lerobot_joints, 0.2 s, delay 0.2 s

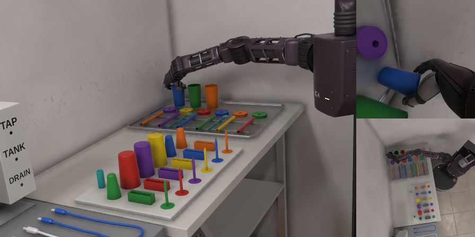R joints 92 66 -117 41 45 -55 24, 420 -743 90, -51 -61 -61, 77 -64 0, 62, tips 12 2 105, 20 76 106, 5 77 106, -8 34 55, -18 33 50. Torso joints 569. Base. Camera 773 1233 555, -16 -94 -29, -98 20 -9
{"j1.pos": 92.1, "j2.pos": 66.3, "j3.pos": -116.9, "j4.pos": 41.2, "j5.pos": 44.9, "j6.pos": -55.0, "j7.pos": 24.0, "grip.pos": 76, "thumb_x.pos": 12.4, "thumb_y.pos": 2.5, "thumb_z.pos": 104.6, "index_x.pos": 19.9, "index_y.pos": 76.2, "index_z.pos": 105.6, "middle_x.pos": 5.1, "middle_y.pos": 77.1, "middle_z.pos": 105.6, "ring_x.pos": -8.1, "ring_y.pos": 34.0, "ring_z.pos": 55.5, "little_x.pos": -18.3, "little_y.pos": 33.0, "little_z.pos": 49.8, "t1.pos": 568.7, "forward.pos": 0.0, "left.pos": 0.0, "turn_left.pos": 0.0}

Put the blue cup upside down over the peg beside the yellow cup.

{"j1.pos": 90.4, "j2.pos": 66.0, "j3.pos": -116.7, "j4.pos": 40.5, "j5.pos": 45.1, "j6.pos": -53.6, "j7.pos": 25.3, "grip.pos": 60, "thumb_x.pos": 12.4, "thumb_y.pos": 9.4, "thumb_z.pos": 104.5, "index_x.pos": 19.9, "index_y.pos": 69.8, "index_z.pos": 105.6, "middle_x.pos": 5.1, "middle_y.pos": 68.8, "middle_z.pos": 105.6, "ring_x.pos": -8.1, "ring_y.pos": 34.1, "ring_z.pos": 54.9, "little_x.pos": -17.9, "little_y.pos": 33.1, "little_z.pos": 49.1, "t1.pos": 568.7, "forward.pos": 0.0, "left.pos": 0.0, "turn_left.pos": 0.0}
